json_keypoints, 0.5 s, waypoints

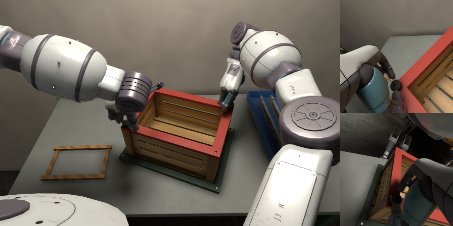R 836 -150 191, -1 0 -100, -97 23 1, 19, tips 24 31 133, 25 85 135, 9 54 93. L 611 180 190, -1 0 -100, -31 -95 0, 19, tips 24 -31 133, 25 -86 135, 9 -54 93. Base. Camera 191 -175 764, 65 28 -71, 36 -93 -3
{"right": {"points": [837.1, -149.4, 311.3, 854.9, -154.1, 191.1, 817.2, -145.3, 191.4], "thumb": [24.2, 30.8, 133.0], "index": [25.3, 85.3, 135.3], "middle": [8.9, 54.3, 92.6]}, "left": {"points": [611.8, 179.4, 309.8, 604.9, 161.3, 189.8, 617.0, 198.0, 189.8], "thumb": [24.4, -31.0, 133.1], "index": [25.3, -85.6, 134.7], "middle": [8.8, -54.5, 92.9]}, "base": [0.0, 0.0, 0.000]}

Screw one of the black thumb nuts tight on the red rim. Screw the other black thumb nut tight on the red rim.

{"right": {"points": [837.8, -149.7, 307.5, 853.4, -154.2, 187.4, 820.0, -146.4, 187.7], "thumb": [24.2, 30.3, 133.0], "index": [26.0, 76.8, 135.3], "middle": [9.0, 54.3, 92.7]}, "left": {"points": [612.6, 180.4, 305.7, 606.4, 164.3, 185.7, 617.1, 197.0, 185.7], "thumb": [24.3, -31.1, 133.2], "index": [26.2, -77.6, 135.7], "middle": [8.8, -54.8, 92.4]}, "base": [1.0, -0.1, 0.000]}
